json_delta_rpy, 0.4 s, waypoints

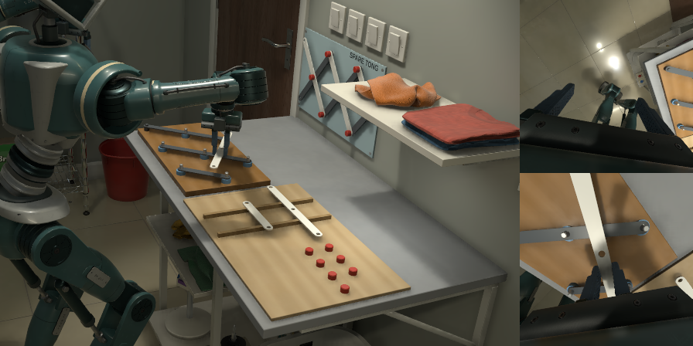R 443 -201 77, -2 -1 -100, 56 -83 0, 21. L 331 358 253, 0 0 -100, 42 -91 0, 110. Base. Camera -916 -1443 862, 71 57 -42, 65 -76 7

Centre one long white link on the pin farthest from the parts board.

{"right": {"position": {"x": 41.9, "y": 138.3, "z": 0.4}, "rotation": {"roll": 0.2, "pitch": -0.5, "yaw": -12.7}, "grip": 0.00}, "left": {"position": {"x": -0.1, "y": 0.0, "z": -0.4}}}
